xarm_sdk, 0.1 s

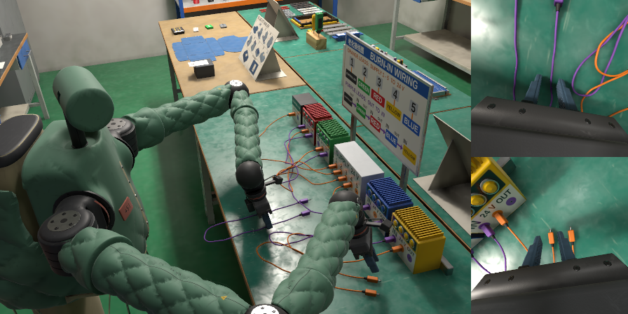R 844 -138 72, 41 -10 -91, -24 -97 0, 31. L 561 132 19, 24 6 -97, 22 -98 0, 31. Camera 517 -1076 1024, -3 85 -52, 100 -1 -7
right.set_servo_cartesian([844.1, -138.4, 72.2, 179.9, -25.1, -13.9])
right.set_gripper_position(238)
left.set_servo_cartesian([561.1, 132.3, 18.5, -179.9, -14.0, 12.6])
left.set_gripper_position(239)

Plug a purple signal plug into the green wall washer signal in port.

right.set_servo_cartesian([844.0, -138.4, 72.3, 179.9, -25.1, -13.8])
left.set_servo_cartesian([563.3, 133.4, 28.1, -179.9, -14.0, 12.1])
